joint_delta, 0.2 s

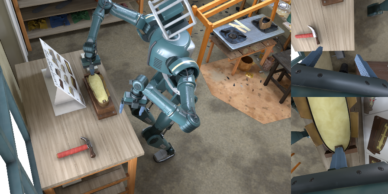R joints 114 36 -125 101 -73 68 -34, 463 -177 105, -1 -1 -100, 100 0 -1, 0. L joints 85 69 -56 120 -86 108 -61, 395 307 260, 21 0 -98, -92 35 -20, 92. Torso joints 353. Base. Camera 763 1141 1476, -30 -57 -77, -91 40 7

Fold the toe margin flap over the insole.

R498498501500503498499501 L496497498494493496486500 B500500500
